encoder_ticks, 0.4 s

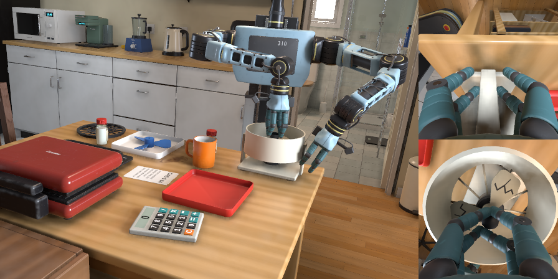R joints 90 7 -96 81 91 -83 -121, 456 46 136, 0 1 -100, -96 -26 0, 0, tips 19 -2 128, 19 8 132, -19 -7 123, -19 -15 131. L joints 82 50 -104 89 111 -59 -163, 479 169 51, -10 -43 -90, 98 -22 0, 45, tips 19 31 131, 19 -30 131, -19 -21 131, -19 21 131. Torso joints 655. Base. Camera 1734 34 498, -94 -15 -30, -18 98 6
3073,2125,952,2974,3082,1100,675,0,19,-2,128,19,8,132,-19,-7,123,-19,-15,131,2983,2614,860,3064,3314,1373,192,45,19,31,131,19,-30,131,-19,-21,131,-19,21,131,655,0,0,2048

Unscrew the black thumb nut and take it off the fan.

3068,2124,951,2975,3079,1095,217,1,18,3,127,19,-11,122,-19,-6,124,-19,1,124,2982,2610,858,3062,3311,1375,194,45,19,31,131,19,-31,131,-19,0,123,-19,1,123,655,0,0,2048
